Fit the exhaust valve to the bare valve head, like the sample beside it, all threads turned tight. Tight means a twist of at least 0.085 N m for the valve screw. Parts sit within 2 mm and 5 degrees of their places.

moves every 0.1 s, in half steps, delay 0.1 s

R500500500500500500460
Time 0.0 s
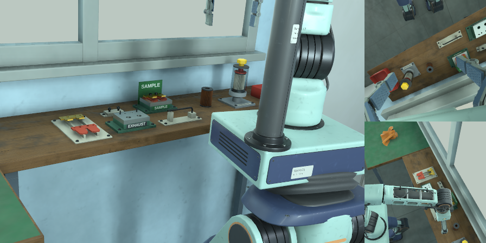C520 R540541575500600499408499460138e566451494

R482508490500498500460
R453520472500496500460
R426532458500494500460
R409540449500494500465
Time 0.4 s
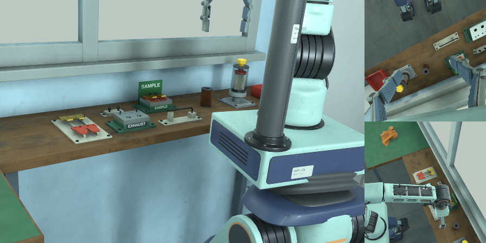C520 R531545570500600499410499457103e564450493

R400544445500494500500
R401544442501494502500
R401546442501494502500
R401546442
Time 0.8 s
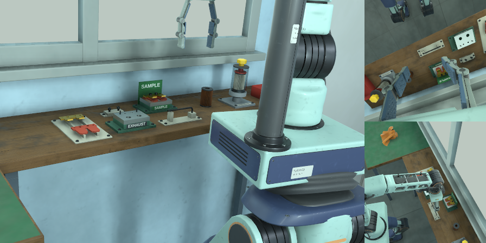C520 R510555558500600500411500454082e561451494

R402548444498494501500
R401548442499494503500
R402548444501494502500
R401550442501494502500
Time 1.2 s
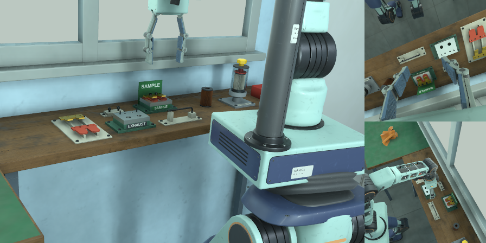C520 R489565545501600500413500450082e552454502

R403550446499494503500
R403552446499494503500
R406554447501494502500
R407556446501494502500
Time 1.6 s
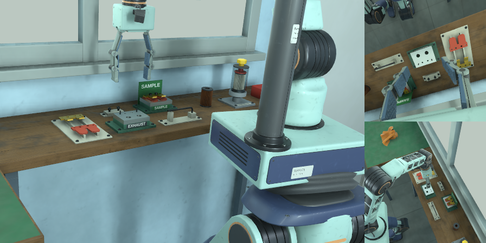C520 R467577533501600500416500446082e538460510

R408558447499494503500
R409562449499494503500
R422566455501494502500
R440570466501494502500
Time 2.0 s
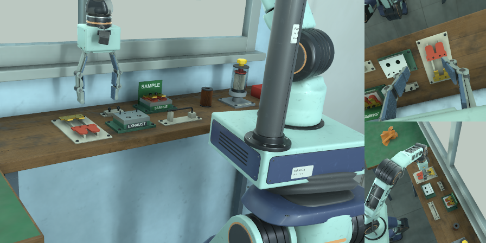C520 R449591522501600500418501442082e520471512

R463556480
R485532495
R498512501
R501504502
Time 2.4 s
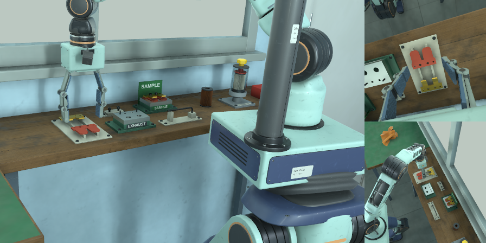C520 R444599520500600500419500441082e514476513

hold
hold
R504516502
R506532503
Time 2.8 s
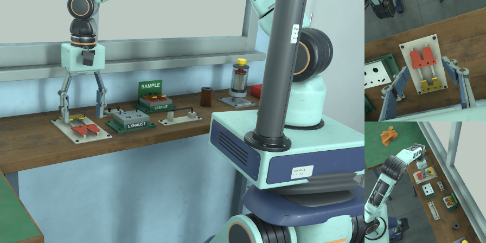C520 R444600520500600500419500441082e514477513

R506532503
R503520501
hold
hold
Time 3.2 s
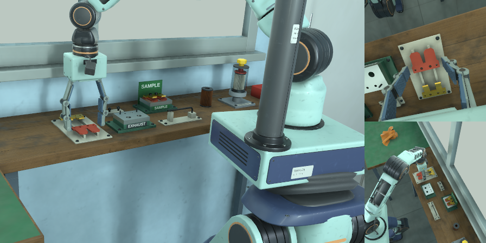C520 R445605520500600500419500441082e512479514

R500500500
hold
R500500500500498500483
hold
hold
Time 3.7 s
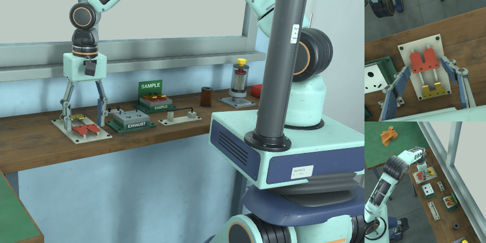C520 R445605520500600500419500441070e512479514

hold
R500498500500500500497
R500492500
R504480502
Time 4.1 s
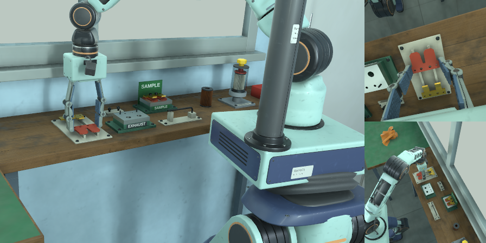C520 R445604520500600500420500441067e512478514

R517462513e529478506
R533446529
R555452546
R569468557
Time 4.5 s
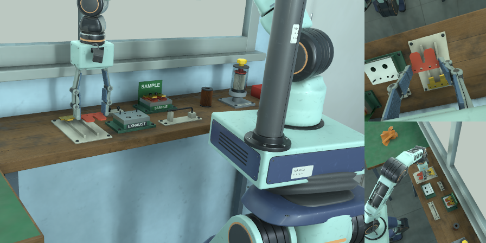C520 R452595526499600500420499441067e521472515

R577482564
R577490564
R569500557
R556508548501500497500
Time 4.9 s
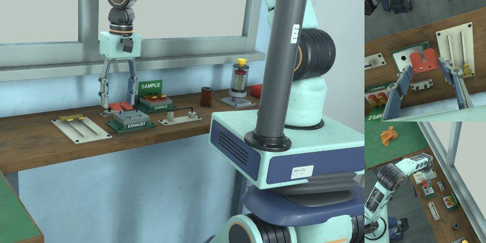C520 R468593539499600500420499441067e533466518

R532514527
R511514510
hold
hold
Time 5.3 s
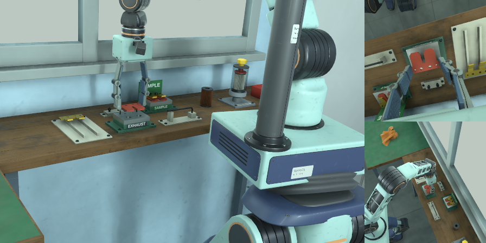C520 R472595543500600500420500441067e534467519

R500500500
hold
R499502498
R498504497
R498506497
R498508497
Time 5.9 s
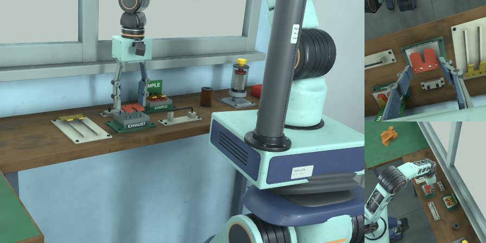C520 R472596542500600500420500441067e533467519

R499510498
R500510500
R500512500
R500514500
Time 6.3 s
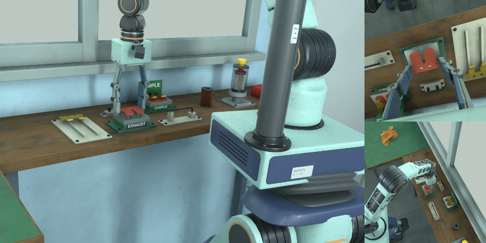C520 R472598542500600500420500441067e532468520

R500512500
R500508500
hold
hold
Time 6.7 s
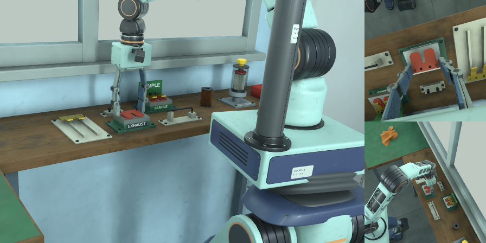C520 R472600542500600500420500441067e532469521

R500502500500500500515
hold
hold
hold
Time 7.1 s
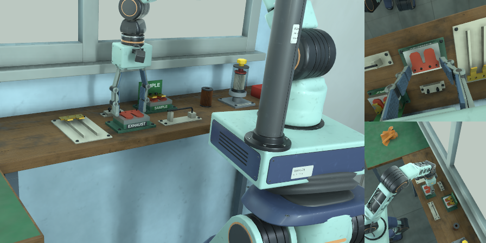C520 R472600542500600500420499441083e532469521

R500490500
R500470500
R479464496
R444476491
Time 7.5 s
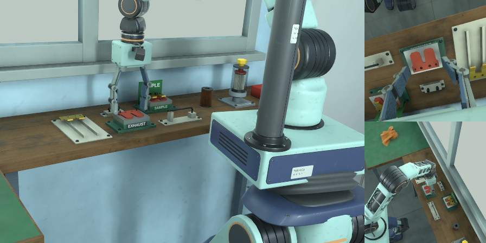C520 R471596542500600500419500441082e533467519

R416494487
R401500486e442542511
R397502487e436550510
R396506485e433554505
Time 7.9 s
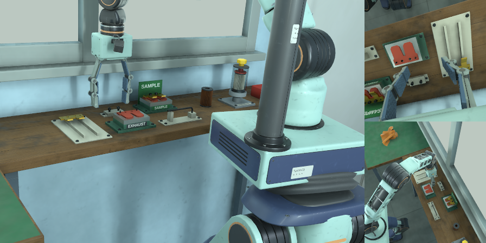C520 R453594539500600500420500440082e521476521

R404512487
R418520488501502502500
R445522493
R473520497
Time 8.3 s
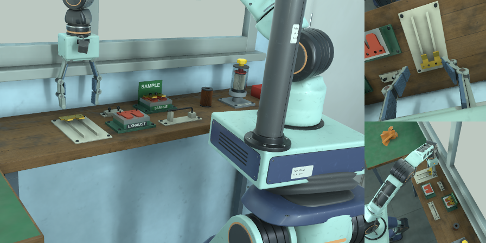C520 R433597537501600500419500441082e508487521

R493512500
hold
hold
R501500502
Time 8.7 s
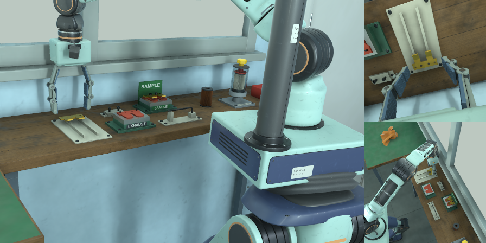C520 R431600537500600500419500441082e507488521

hold
hold
R501514502
R501528502
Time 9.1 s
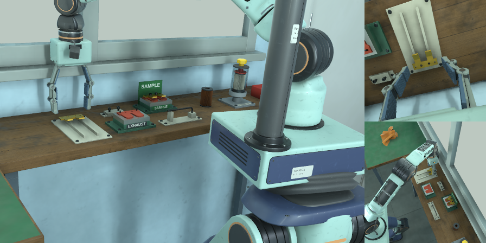C520 R431600537500600500419500441082e507488521

R501530502
R500520500
R502510499
hold
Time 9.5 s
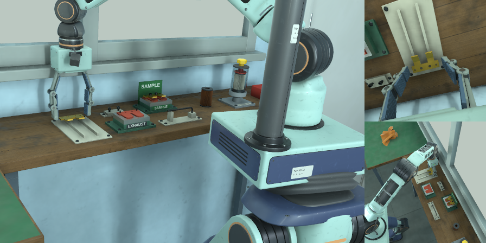C520 R432605537500600500419500441082e506490522

hold
hold
R500500500500500500483
hold
hold
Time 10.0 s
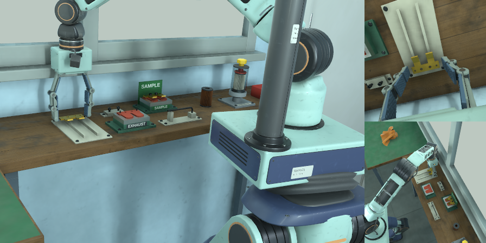C520 R432605537500600500419500441080e506490522

hold
R500498500
R500492500500500500497
R504480502
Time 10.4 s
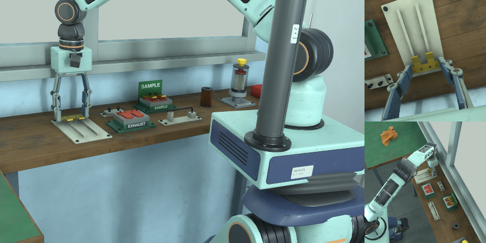C520 R432605537500600500419500441067e506490522

R525460504
R555444507
R583448511
R600466513
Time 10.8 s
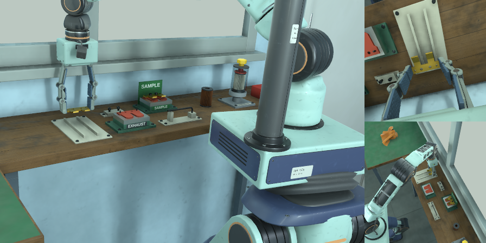C520 R440596538499600500419499441067e516479521

R610482514
R610490514
R599500514
R581508510e545476501
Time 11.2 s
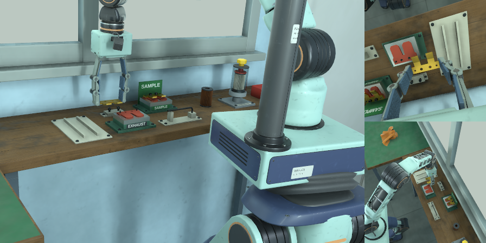C520 R463592541499600500419499441067e531468519

R548514506
R517514501
R500510500
hold
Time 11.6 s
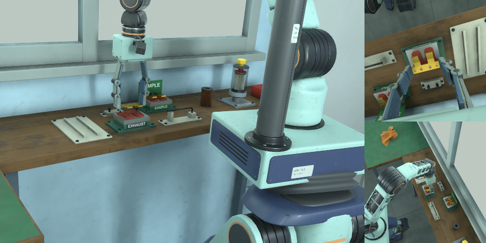C520 R472595542500600500419500441067e534467520

hold
hold
R500502500
R500504500
R500506500
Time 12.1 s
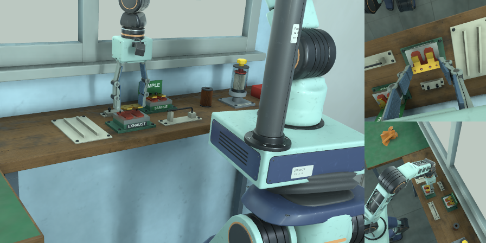C520 R472596542500600500419500441067e534467520

R500508500
R500510500
R500510500
R500508500500498500500
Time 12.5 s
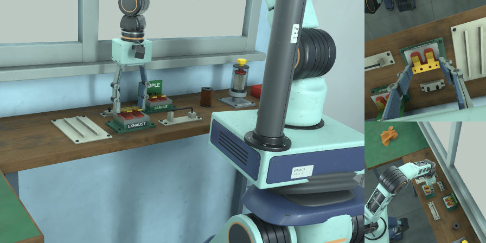C520 R472598542500600500419500441067e533468521

R500508500
R500506500500500500500
R500502500
hold
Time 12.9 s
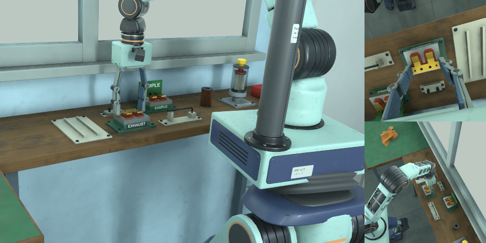C520 R472599542500600500419500441067e532468521

hold
R500500500500500500515
hold
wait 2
R500490500
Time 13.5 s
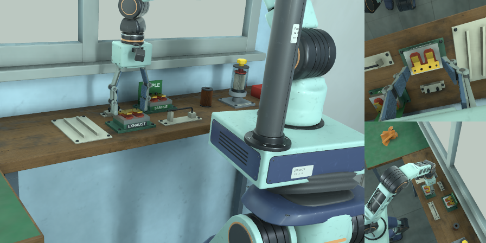C520 R472599542500600500419500441082e532468521

R500470500
R481466518504500502500
R448482549508500505500
R428500571511500507500
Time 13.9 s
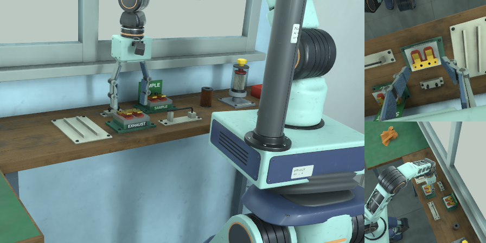C520 R469593545498600502419500441082e532468521

R426506572512500509500
R444508551511500510500
R473512525
R492510507
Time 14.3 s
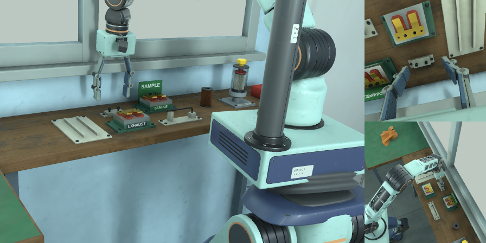C520 R455595558493599509419500441082e526474524

R500506500
hold
hold
hold
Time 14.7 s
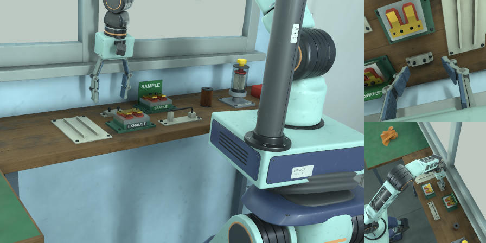C520 R455596558492599509419499441082e526474524

R501506502502500499460
R501514502502500499460
R502518499500500500460
R500516500500500500460
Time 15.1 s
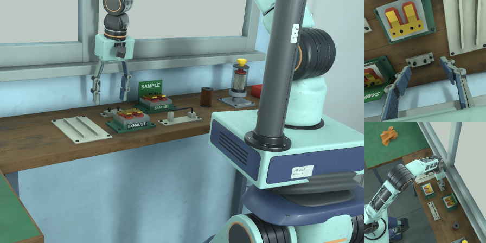C520 R455599558493599510419500441064e525475525

R500514500500500500460
R500512500500500500469
R500512500
R499510498
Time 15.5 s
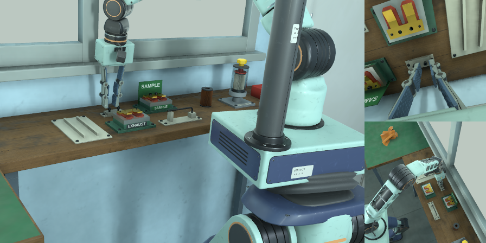C520 R456602558493599510419500441019e523476525

R500512500
R500514500
R500510500
hold
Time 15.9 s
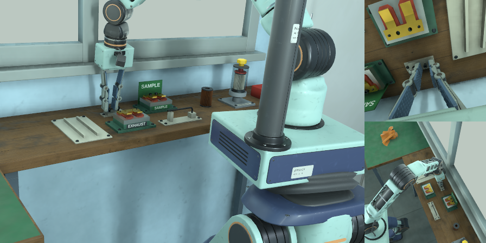C520 R455604558493599510419500441019e522478526

R501500502
hold
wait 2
R500500500500500500481
hold
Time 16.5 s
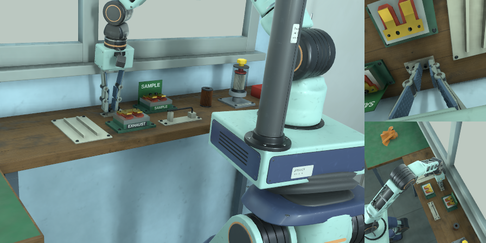C520 R455604558493599510419500441017e522478526

hold
hold
hold
hold
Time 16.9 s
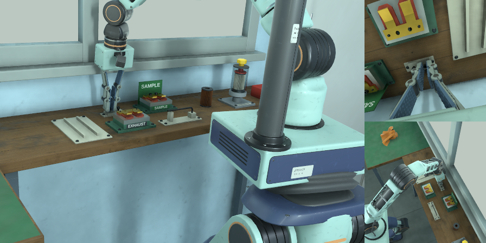C520 R455604558493599510419500441008e522478526

R500490500
R500474500
R502460496500476500500
R508458493499434498500
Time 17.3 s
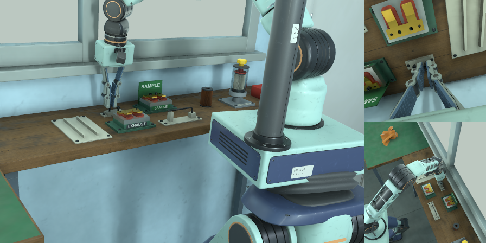C520 R456599558492599510424500435008e525475525

R515462486499404498500e560488532
R523468477499396498500e564490534
R528472469499394498500e562492531
R531478463499394498500
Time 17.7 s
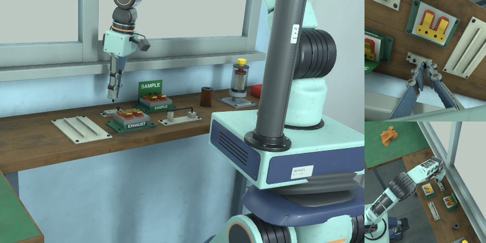C520 R460592553488599502488501401008e538473531

R533486462499394498500
R533492462499394498500
R530496464498394497500
R526500466498394497500
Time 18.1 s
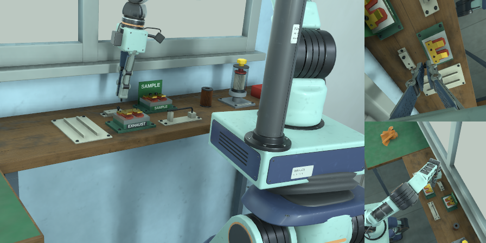C520 R467589545491599493563500422008e547474537

R519506477499418498500e518526534
R508512490500460500500
R501512497
R499506498
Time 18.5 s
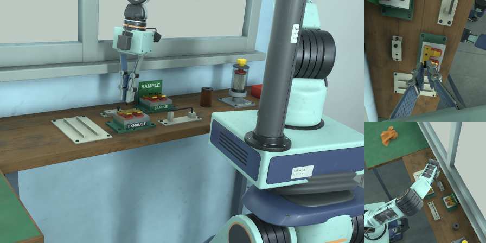C520 R469591542494599490587500451008e549478542

hold
hold
R499506498501500502500
R498510497
R496512498501500502500
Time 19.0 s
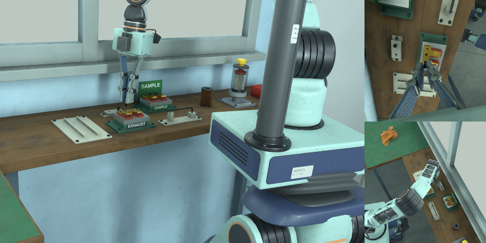C520 R469592541493599490587501451008e549478542

R498514501
R501514502
R501510502
R500506500
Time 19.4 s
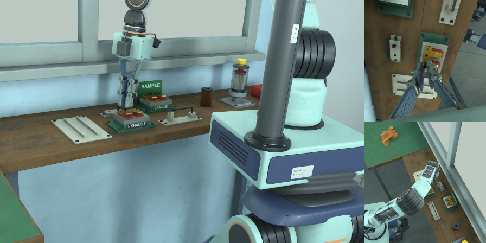C520 R469594541493599490587501451008e548479542

hold
hold
hold
R500502500
R500504500
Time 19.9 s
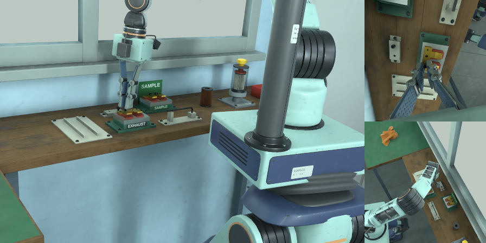C520 R469595541493599490587502451008e548479543

R500508500
R500510500500508500500
R500506500501546502500
R499502498501588502500
